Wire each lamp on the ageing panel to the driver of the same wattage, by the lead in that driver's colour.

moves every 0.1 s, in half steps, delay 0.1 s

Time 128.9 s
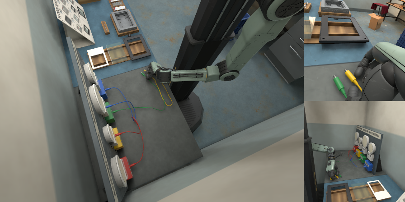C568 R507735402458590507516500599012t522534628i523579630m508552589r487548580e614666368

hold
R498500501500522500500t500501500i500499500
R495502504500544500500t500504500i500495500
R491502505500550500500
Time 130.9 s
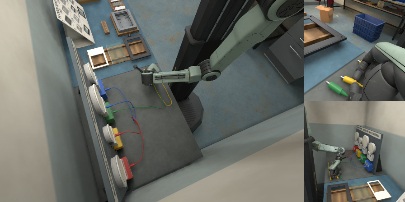C568 R505735405469590529568500573000t522542627i525567631m508552583r487549573e589666367

R498500501i498509500m499500506
R497500503500506500500t500495501r500500503
R494498505500514500500t500496501i499502500m500500503
R491500505501516502500t500497501m500501501
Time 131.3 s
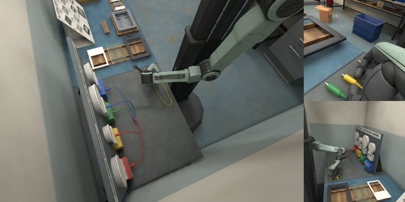C568 R505735405470590530571500571007t522537628i523576630m508552589r487548579e586666367

R493500504500514500500i500499500
R497500503500508500500
R500500503500504500500
Rt500500501
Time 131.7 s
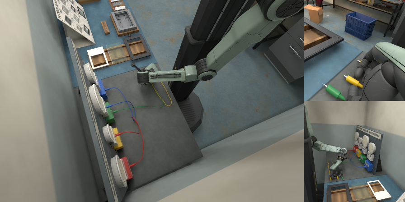C568 R504735406472590533577500564009t522535629i524576631m508553589r487548580e582665367

R500500500
Rt500501500
R500500500500502500500t500501500i500498500
R500502503501518502500t500505500i500495500
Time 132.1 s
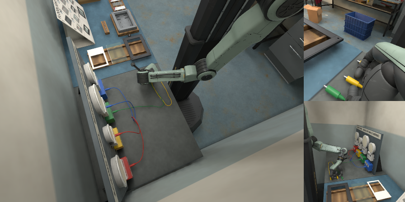C568 R504735406472590533577500564009t522536629i524576631m508553589r487548580e582665367

R498504504501532502500i501495500
R500502503502524499500i501495500
Ri501495500
R501502502t500502500i500495500
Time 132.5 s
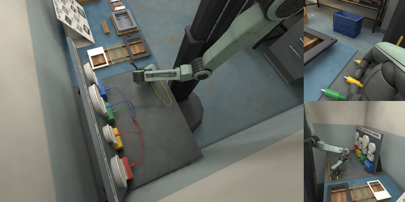C568 R504735407478590538586500551002t522540629i525570631m508553589r487548580e575664367

Rt500498500i500499500
Rt501504498i501495497m500500499r500500499
Rt501509496i502491495m500500496r500500496
Rt501512495i502489494
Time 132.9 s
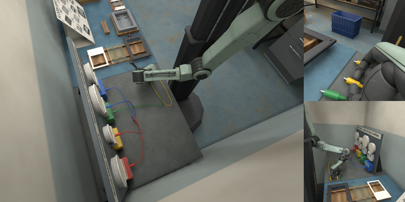C568 R504735407478590538586500550000t522541628i525567630m508553589r487548579e575664367

Rt501507497i501493497m500500496r500500496
Rt501508497i501492496m500500496r500500497
Rt501505499i501495498m500500496r500500497
R502498499t501506498i501494497m500500496r500501497
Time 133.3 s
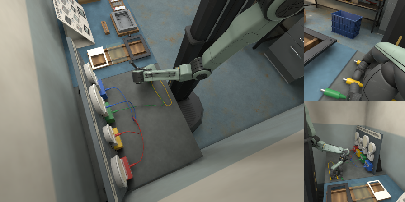C568 R504735407478590538586500551000t522542628i525566630m508553583r487548574e575664367

R507484489t501508497i501492496m500500496r500501497
R514466479498498501500r500501497
R522450464500494503500t501509496i502491495m500500497r500501497
R525440449498488504500t502511495i502490494m500501497
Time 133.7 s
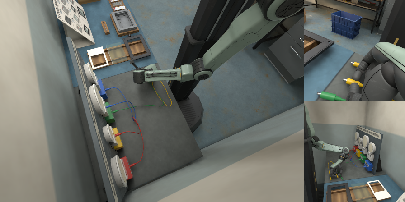C568 R506730403477590537586501552000t522542628i525566631m508553578r487550570e581665367

R518438431496476508500t502513494i502488493r500501498
R514442419494464512500t502515493i503486492r500502499
R508450408494458512500t502516492i503484491
R501458396493458511500t503517491i504483489
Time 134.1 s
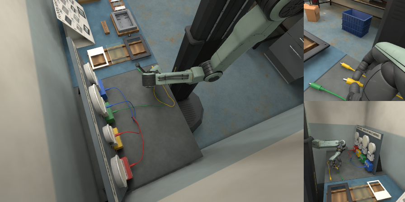C568 R510716387464589528572508568000t522542628i525566631m508554576r487552568e596667367

R493466390491458508500
R485474386491458505500
R476482385493462501500
R472488383492464496500
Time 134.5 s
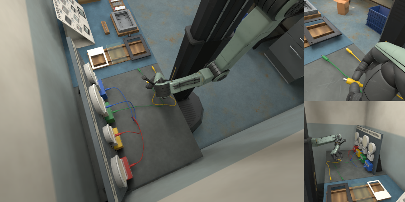C568 R508709362453588510547515587000t522542628i525566631m508554576r487552568e598667366

R468496384490462498500
R463500385490460500500
R462506387488458502500
R459512389487458500500
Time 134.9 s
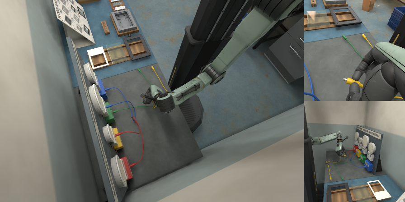C568 R501709336454588492521520596000t522542628i525566631m508554576r487552568e591666360

R454520390487458500500
R451526393487458500500
R447532396487458500500
R445538401487458500500
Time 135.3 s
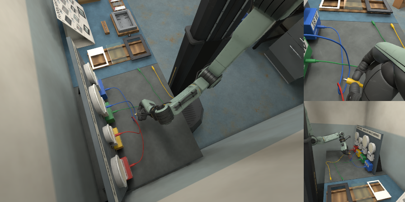C568 R491714311460587471491527596000t522542628i525566631m508554576r487552568e584664353

R445540411489464499500
R449540425492476499500
R459536443494488499500
R469530458
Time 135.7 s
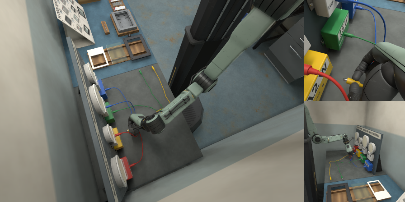C568 R480723292469585458471533590000t522542628i525566631m508554576r487552568e574661345

R481518477498498501500
hold
Rt502516492i503485491r500500499
Rt502511495i502489494m500501499
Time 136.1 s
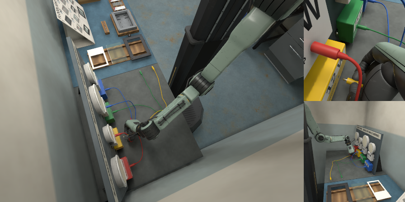C568 R477726287469585457469534589000t522542628i525566631m508554576r487552568e572659342

Rt502509496i502491495
hold
Rm500499500
hold
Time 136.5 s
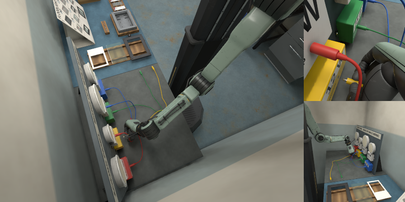C568 R477726287469585457469534589000t522542629i525566631m508555575r487552567e572659342

R494498499
R487496497
R485496494
R491498495
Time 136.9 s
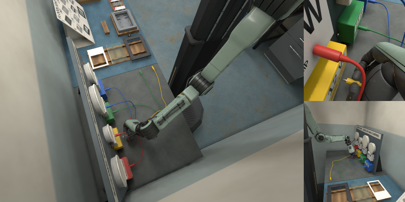C568 R475726287469585457469534589000t522542629i525566631m508554575r487552567e570658341

R495498497
R497494497
R496494498t501510496i501490495m500500501r500500501
Rt502512495i502488493
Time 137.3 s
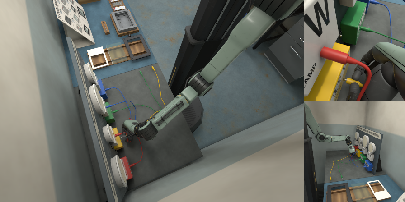C568 R474725287469585457469534589000t522542629i525566631m508554575r487552567e570658341

R493500498t502514494i502486492
R492500496t503515492i503484490
R492496494t503517491i500482489
Rt504518490i500481488
